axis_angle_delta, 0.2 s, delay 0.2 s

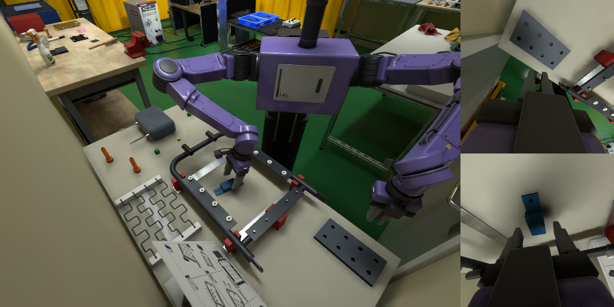R 389 -234 54, 18 -25 -95, 82 58 0, 64. L 560 200 181, 0 0 -100, -26 -97 0, 15. Base. Camera 901 -149 750, -68 -12 -73, -15 99 -2

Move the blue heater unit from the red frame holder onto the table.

right position: 0.2 -0.6 -2.8; rotation: -0.08 0.00 1.00 0.6
left position: 0.0 0.0 0.0; gripper: 0.0
base: 0.0 0.0 0.0
